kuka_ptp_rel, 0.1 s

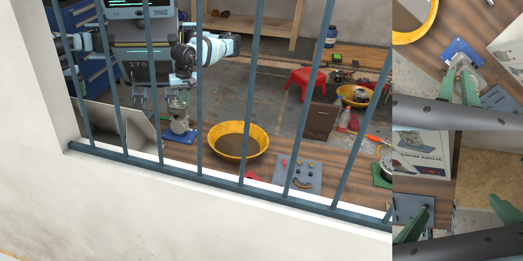R joints 140 54 -88 104 -76 103 -127, 495 -284 167, -1 -1 -100, 0 -100 1, 110. L joints 140 33 -90 77 101 -101 -126, 600 215 178, 0 0 -100, 16 -99 0, 15. Torso joints 305. Base. Camera 1686 265 846, -80 0 -60, 0 100 -1

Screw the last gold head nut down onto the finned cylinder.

L: GRIP(24.0)
